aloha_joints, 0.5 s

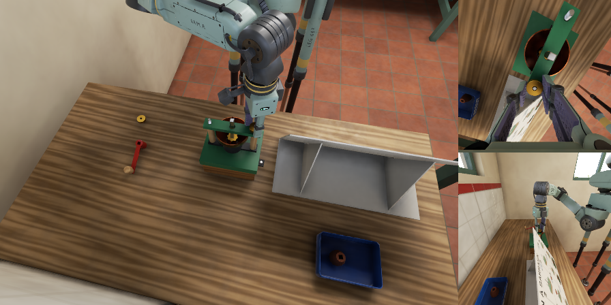R joints 69 112 -67 122 121 -96 -52, 582 0 208, 0 1 -100, -93 -38 -1, 28. Torso joints 614. Base. Camera 932 11 725, -45 -11 -89, -19 98 -2
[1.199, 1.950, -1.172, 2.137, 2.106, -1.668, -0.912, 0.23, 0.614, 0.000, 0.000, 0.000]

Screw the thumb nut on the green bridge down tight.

[1.198, 1.952, -1.171, 2.141, 2.100, -1.669, 0.160, 0.16, 0.614, 0.000, 0.000, 0.000]
